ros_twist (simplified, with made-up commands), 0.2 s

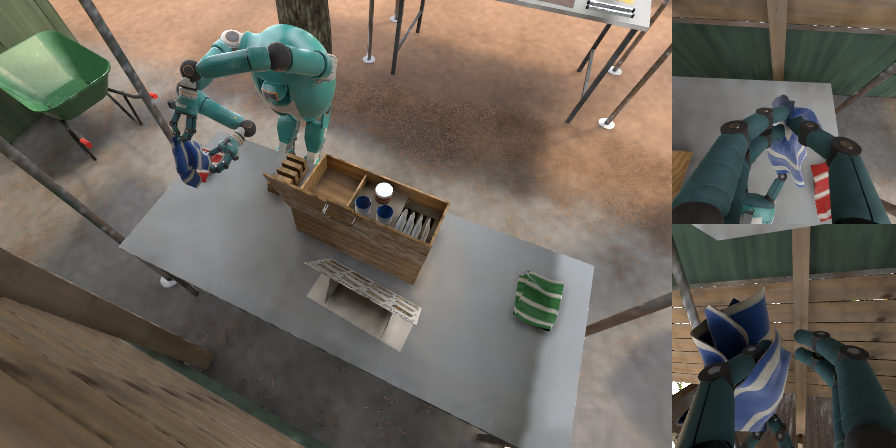R 643 -18 271, 98 -18 -6, 18 98 0, 22, tips 0 -20 146, 12 19 146, -12 19 146. L 668 -54 445, 70 -2 -71, -3 -100 0, 0, tips 0 13 145, 12 -2 146, -12 -3 146. Base. Camera 1235 861 1382, -43 -23 -87, -42 91 -3

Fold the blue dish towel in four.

right_twist: {linear: {x: -0.027, y: 0.006, z: -0.003}, angular: {x: 0.00, y: 0.00, z: 0.00}}
right_gripper: {position: 0.023}
right_thumb: {thumb_x: 0.000, thumb_y: 0.000, thumb_z: 0.000}
right_index: {index_x: 0.000, index_y: 0.000, index_z: 0.000}
right_middle: {middle_x: 0.000, middle_y: 0.000, middle_z: 0.000}
left_twist: {linear: {x: 0.000, y: 0.000, z: 0.000}, angular: {x: 0.00, y: 0.00, z: 0.00}}
left_gripper: {position: 0.000}
left_thumb: {thumb_x: 0.000, thumb_y: 0.000, thumb_z: 0.000}
left_index: {index_x: 0.000, index_y: 0.000, index_z: 0.000}
left_middle: {middle_x: 0.000, middle_y: 0.000, middle_z: 0.000}
cmd_vel: {linear: {x: 0.000, y: 0.000}, angular: {z: 0.00}}
